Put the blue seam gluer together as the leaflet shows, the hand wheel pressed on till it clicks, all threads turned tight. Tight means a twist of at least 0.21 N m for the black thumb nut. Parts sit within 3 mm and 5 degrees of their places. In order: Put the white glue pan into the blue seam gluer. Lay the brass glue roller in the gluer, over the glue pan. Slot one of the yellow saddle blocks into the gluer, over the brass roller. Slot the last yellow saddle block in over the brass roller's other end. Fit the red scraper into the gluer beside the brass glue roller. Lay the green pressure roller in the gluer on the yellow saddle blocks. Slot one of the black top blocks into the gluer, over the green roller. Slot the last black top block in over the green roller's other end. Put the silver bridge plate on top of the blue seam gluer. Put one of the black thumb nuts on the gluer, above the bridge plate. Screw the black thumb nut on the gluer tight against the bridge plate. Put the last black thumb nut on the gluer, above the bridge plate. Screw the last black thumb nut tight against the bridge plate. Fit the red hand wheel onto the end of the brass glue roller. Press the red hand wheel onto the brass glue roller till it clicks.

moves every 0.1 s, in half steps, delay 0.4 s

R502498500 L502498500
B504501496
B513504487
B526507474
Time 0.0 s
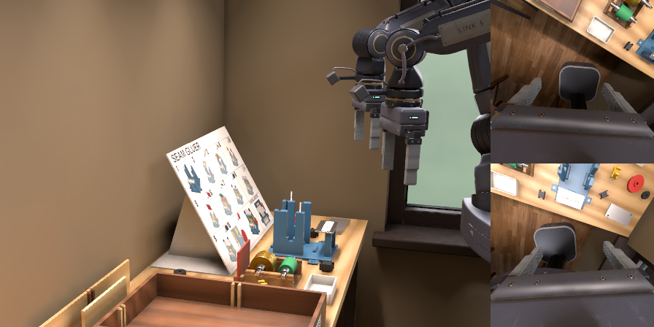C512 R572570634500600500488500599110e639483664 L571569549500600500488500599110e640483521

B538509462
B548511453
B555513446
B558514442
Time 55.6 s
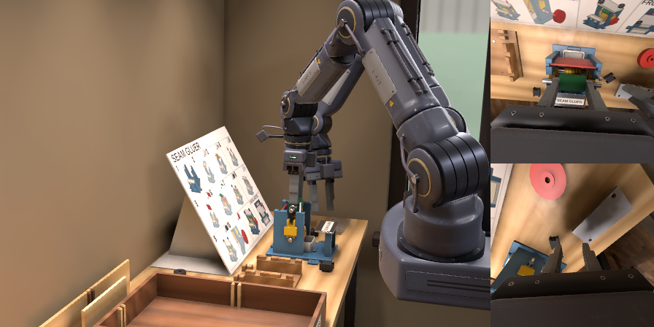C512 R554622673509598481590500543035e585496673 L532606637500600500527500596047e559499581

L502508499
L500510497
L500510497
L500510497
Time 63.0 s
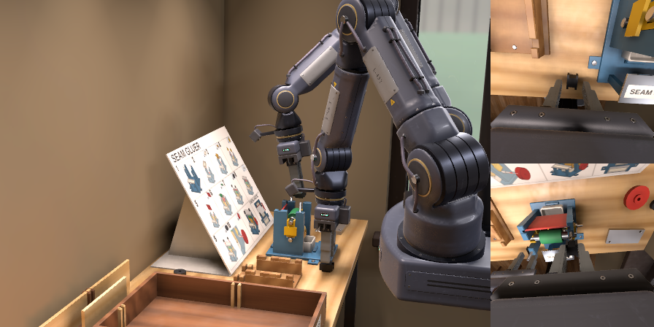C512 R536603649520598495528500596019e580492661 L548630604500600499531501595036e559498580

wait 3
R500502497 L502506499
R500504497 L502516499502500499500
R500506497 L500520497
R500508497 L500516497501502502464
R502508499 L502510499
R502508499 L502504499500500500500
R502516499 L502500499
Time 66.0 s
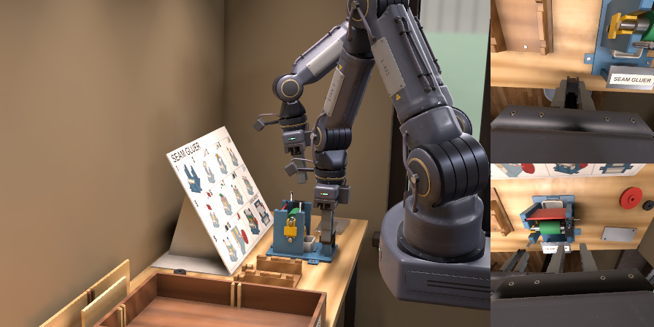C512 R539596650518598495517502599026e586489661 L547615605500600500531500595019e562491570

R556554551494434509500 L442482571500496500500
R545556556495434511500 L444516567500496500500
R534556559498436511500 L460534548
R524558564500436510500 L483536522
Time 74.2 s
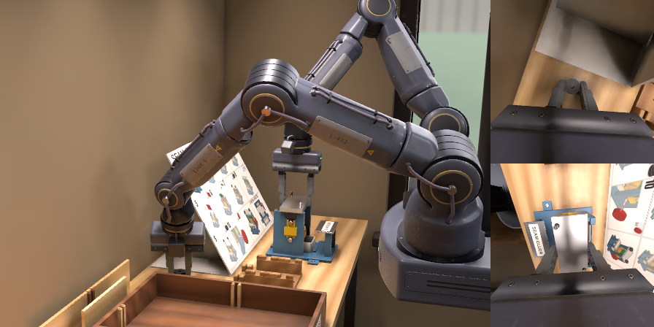C512 R532608638500600500404500527053e581494667 L466636593500593537600500500025e512529533

R502500499500500500509
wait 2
R501490502 L503490498
R501474502 L506476498
R504456512500506500500 L526462491
R510440535500520500500 L558456478500496500500
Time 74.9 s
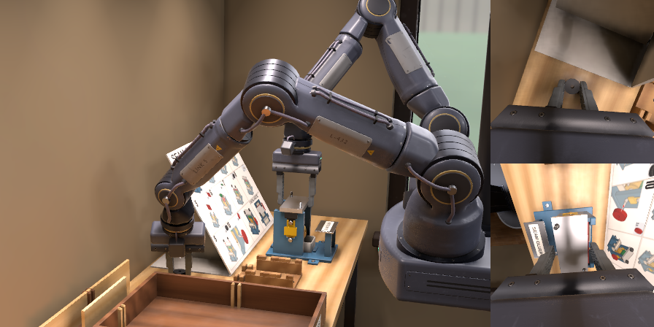C512 R532608638500600500404500527063e580495667 L466636593500593537600500500025e512529533

R517454562500534500476 L583456468500494500500
R519488585498546501500 L595460464500494500500
R520522597500554500500 L595466464499494498500
R519540599500556500500 L596468466499494498500
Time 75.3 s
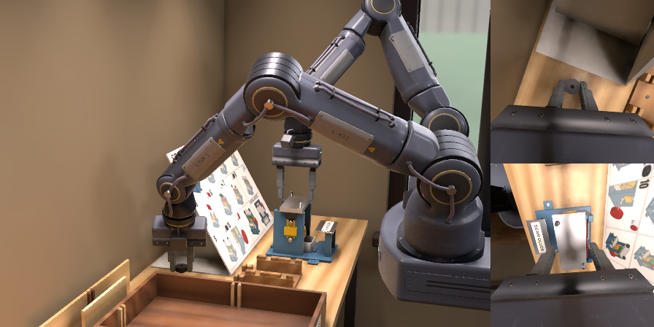C512 R532603639500600500404500529062e585493667 L469631592500593537600500500025e514525532

R518546595500552500500 L597468470500494500500
R520548594501550502500 L599464477500494500500
R519548592501550502500 L597460492499494498500
R519548592500552500500 L594458514500494497500
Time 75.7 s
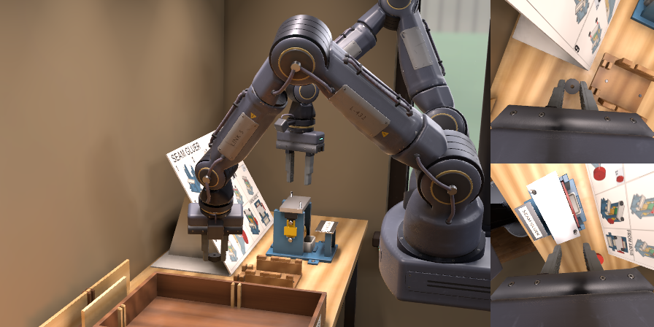C512 R536599656500600500419500559038e595490670 L488623585497593537600501505025e524509525

R520550594500552500500 L587456539502492499500
R520550591502550499500 L572456559500492500500
R518552588502550499500 L558458579500492500500e553464568
R516552582501546502500 L542462590500492500500
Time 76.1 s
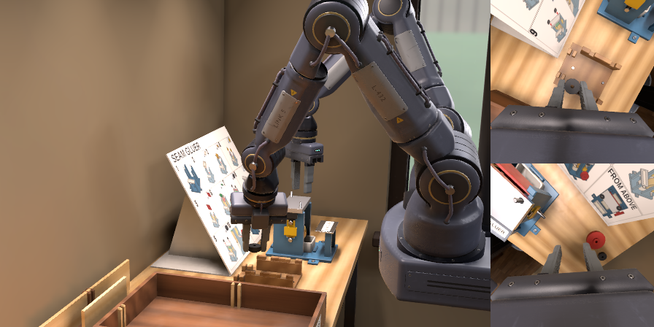C512 R540610677499600499448500585038e593494675 L509615580495593537599501510025e538496522

R513548560501534502500 L534464596500494500500
R506538530501516502500 L530466597500496500500
R501524509500506500500 L527468596500496500500
R501510502 L527472596502494499500
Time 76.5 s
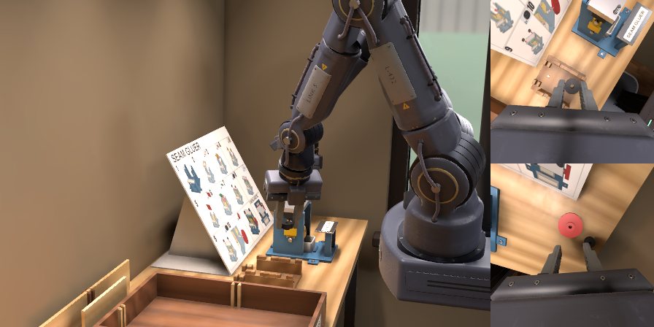C512 R544622697500600500485501599038e589501682 L525606592493593537599501517025e551487531

L522486575503494500500
L512506545
L504514517
L502508503
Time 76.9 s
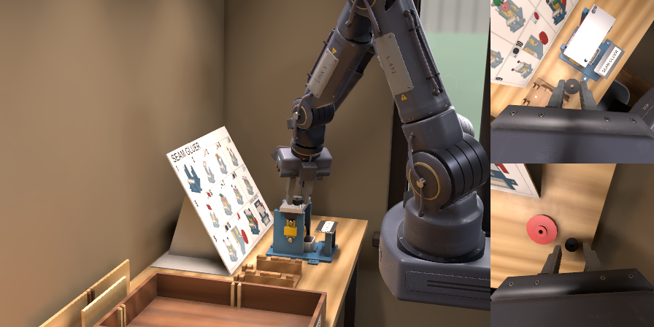C512 R545631706499600499501501600038e586507688 L531598614492593536598501521025e558484547

L502500499500500500500
hold
hold
L499502496
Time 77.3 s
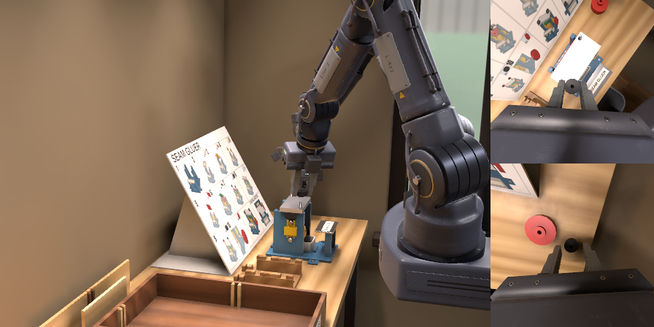C512 R545631706500600499502501600038e586508688 L534598626490593536597501524025e561486556

L500504493500498500500
L501506494
L502508496
L500508497
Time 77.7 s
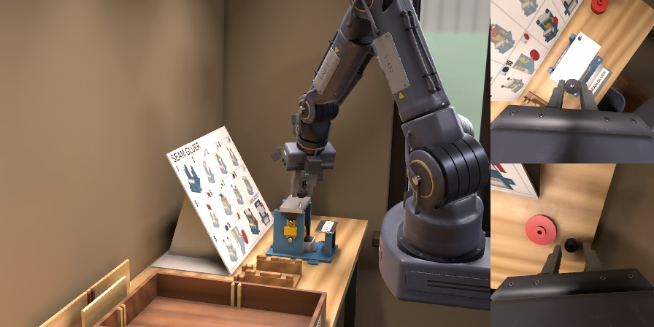C512 R545631706500600499501501600038e586507688 L534599626491593536597501524025e561486557

L500508497
L500508497
L502508496
L502510496
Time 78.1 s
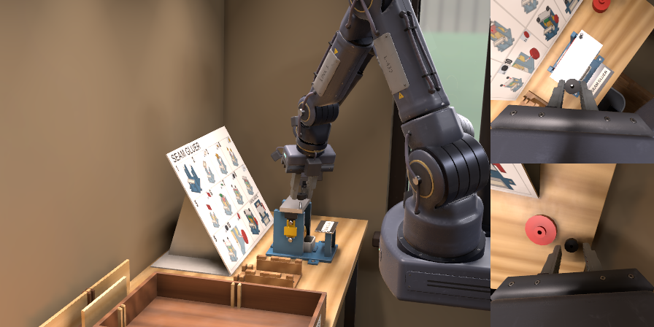C512 R545631706500600499501501600038e586507688 L534600625490593536597501525025e560486558

L500510497
L500506497
hold
hold
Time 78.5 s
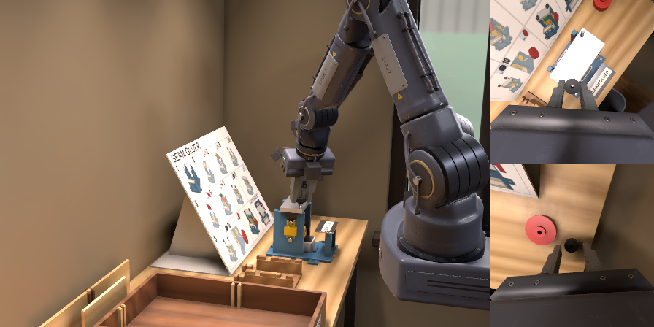C512 R545631706500600499501501600038e586507688 L534602625490593536597501525025e559487559

L500498497501500502513
hold
hold
hold
hold
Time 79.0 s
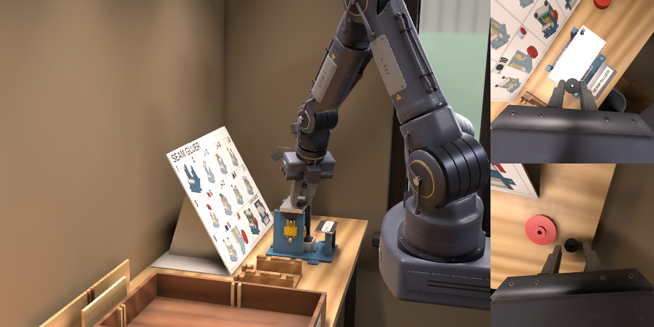C512 R545631706500600499501501600038e586507688 L534604625490593536597500525025e558488560

L502500499500500500500
L502500499496500498500
L502500499489500498500
L502500499482500496500
L502502499475500493500
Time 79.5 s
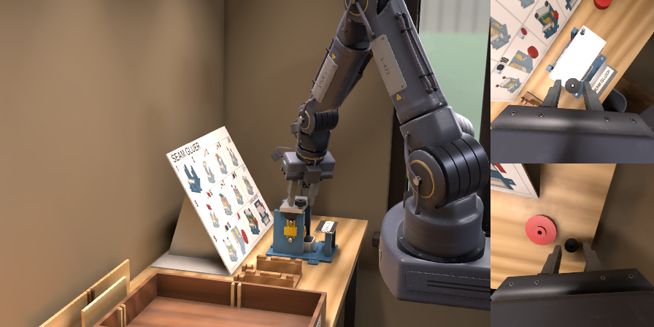C512 R545631706500600499501501600038e586507688 L534604625490593536597501525038e559487560

L500502497470500492500
L502500496468500493500
L502498496474500494500
L502500496478500493500
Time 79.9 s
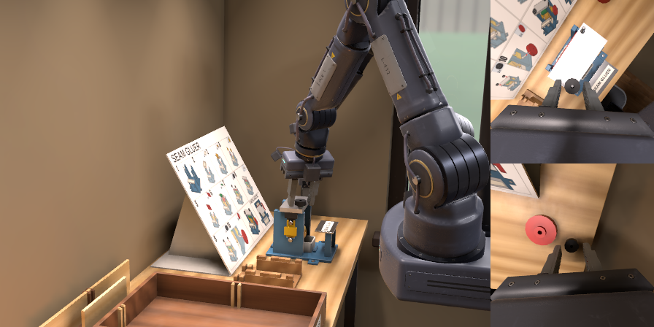C512 R545631706500600499501501600038e586507688 L534604625492596528597501524038e560488563

L500500497487476495500
L500500497493436497500
L503498498500408500500
L503498498501400502500e540502525
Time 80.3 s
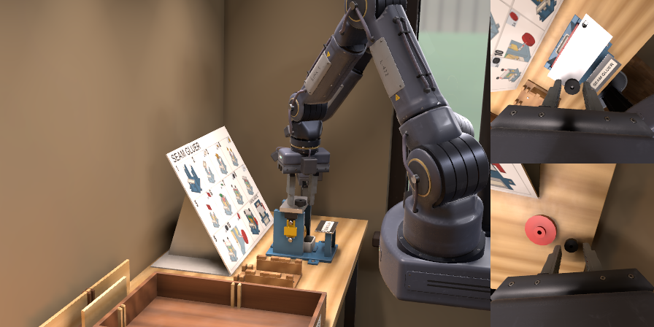C512 R545631706500600499501501600038e586507688 L534604625498600507597501524038e561491571

L500498497500398500500
L500500497500398500500
L500500497500400500500
L502498499501398502500
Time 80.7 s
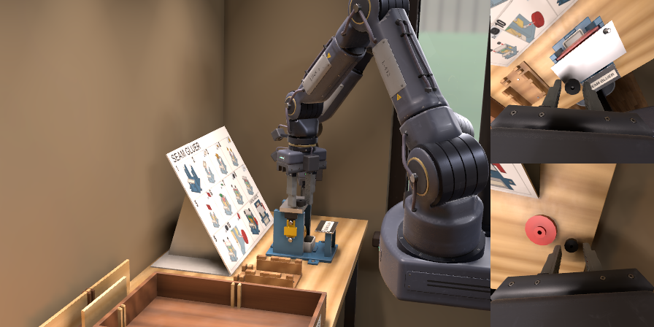C512 R545631706500600499501501600038e586507688 L534605625500600500579500561038e565493576

L502498499501400502500e541512527
L502500496502400499500
L500500497502402499500
L500498497500402500500
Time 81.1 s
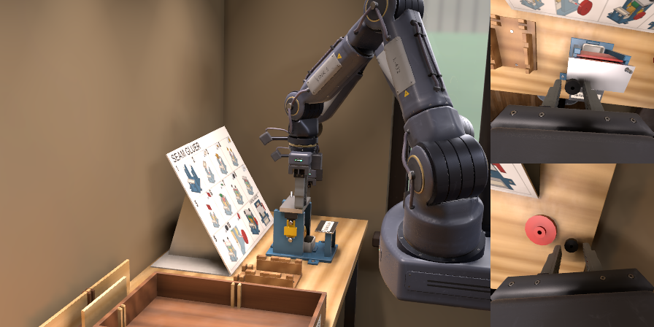C512 R545631706500600499501501600038e586507688 L534605625500600499513501599038e573494581

L502498499500400500462
L502500499501400502500e541522530
L500500497501424502500
L503498498500464500500
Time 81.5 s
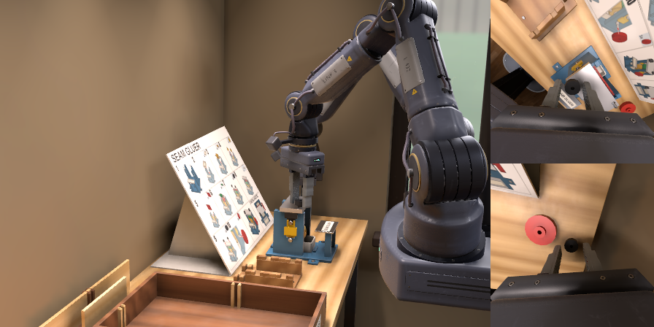C512 R545631706500600499501501600038e586507687 L534605625500600500441500580038e581496587

L500498497500516500500
L500498497500568500500
L500498497500600500500
L500498497500610500500
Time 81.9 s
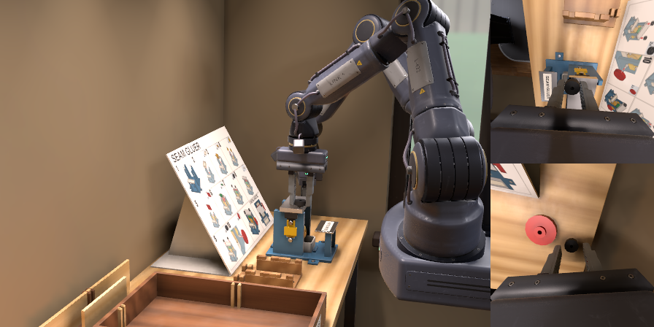C512 R545631706500600499501501600038e586507688 L534605625500600500403500524026e589500592

L500498497500610500500
L500498497500608500500
L500498497500608500500e465490478
L500498497500608500500
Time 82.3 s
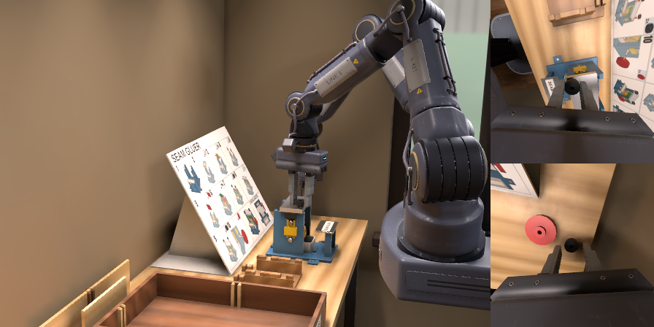C512 R545631706500600499501501600038e586507688 L534605625500600500420500561026e584498589

L500498497500612500500
L500498497500610500500
L500498497498608501500
L500498497500608500500
